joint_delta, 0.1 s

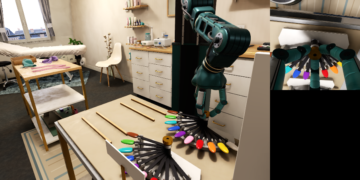R joints -41 40 35 -9 -114 -14, 409 267 90, 1 1 -100, 58 81 1, 20, tips 0 -18 153, 15 9 152, -16 9 153. Torso joints 827. Base. Camera 942 424 377, -71 -61 -35, -63 77 -6

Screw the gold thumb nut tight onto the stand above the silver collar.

R540500500667496754485t500510496i488493494m513492494 B500500500
